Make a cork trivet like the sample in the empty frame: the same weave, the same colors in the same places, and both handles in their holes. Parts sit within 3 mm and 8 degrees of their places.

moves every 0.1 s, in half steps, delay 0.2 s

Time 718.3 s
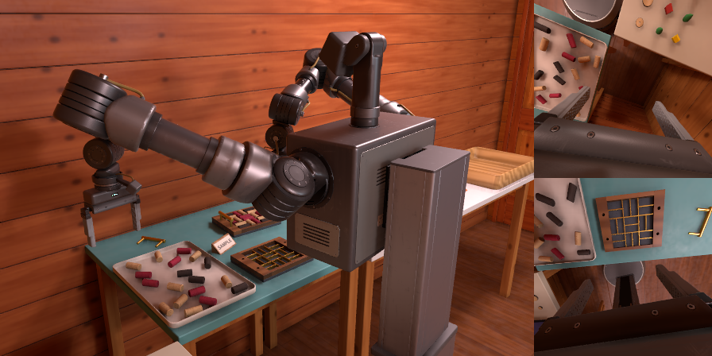C519 R509631578500600500568500574110e541534623 L407623507500600500433500426110e425532452

hold
R500496500 L500494500
R500484500e500484500 L500482500e500484500
R500466500e500466500 L500466500e500466500
R502450499e502452499 L501450502e500452500
R502444499e504446499 L502444499e503448500
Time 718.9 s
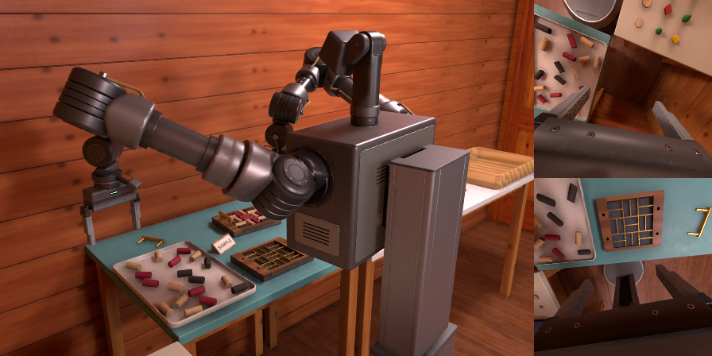C519 R509629578500600500568500574110e541533623 L407621507500600500433500426110e425532451

R502446499e504448499 L502446499e502450499
R500452500e501454502 L500452500e500454500
R500456500e500456500 L500456500e500456500
R498460501e498458501 L500460500e500458500
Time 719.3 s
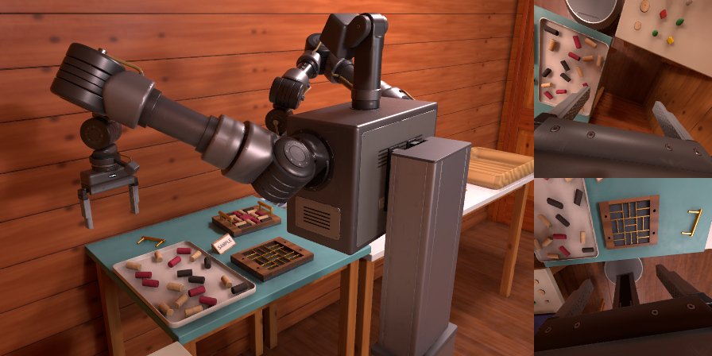C519 R509619578500600500568500574110e542523623 L407610507500600500433500426110e426522451

R500456500e500456500 L500456500e500456500
R500456500e500456500 L501456502e498456501
R502464499e496462501 L501464502e497460503
R500480500e494476502 L500480500e496472501
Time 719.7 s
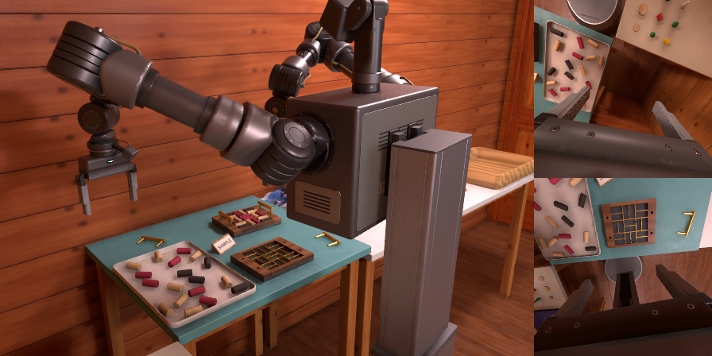C519 R509609578500600500568500574110e542512623 L407600507500600500433500426110e426511451

hold
L500500500
R500498500
hold
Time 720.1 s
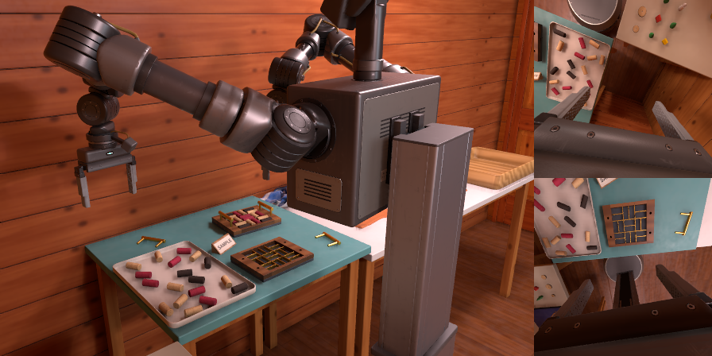C519 R509607578500600500568500574110e541509623 L407598507500600500433500426110e425507452

R503498500
L502498499 B501500498
B503500489
B507500473
